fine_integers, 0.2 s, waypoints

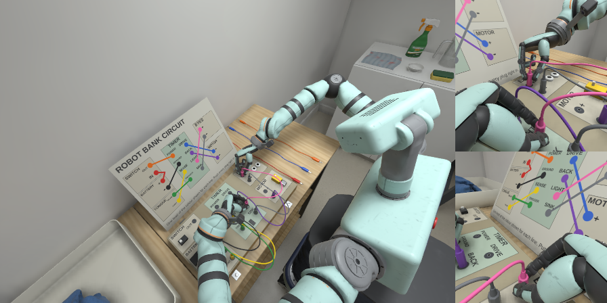R 524 114 897, -38 57 -73, 83 55 0, 2, tips 14 29 104, 14 49 106, 6 38 53. L 432 208 895, -37 -64 -67, -87 49 1, 2, tips 13 -29 104, 14 -48 106, 6 -38 53. Base. Camera 221 446 1568, 48 -43 -77, -74 -67 -9
52388,11398,89694,-11547,-21549,-4548,156,1402,2919,10410,1448,4869,10596,556,3801,5288,43236,20842,89520,12010,-20422,5223,169,1319,-2867,10385,1426,-4819,10593,553,-3773,5276,0,0,0

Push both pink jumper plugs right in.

52388,11392,89466,-11615,-21525,-4516,800,1361,2384,10432,1308,5461,10612,556,3802,5385,43201,20804,89269,11923,-20407,5263,819,1304,-2327,10408,1366,-5407,10553,553,-3779,5380,-1,3,4
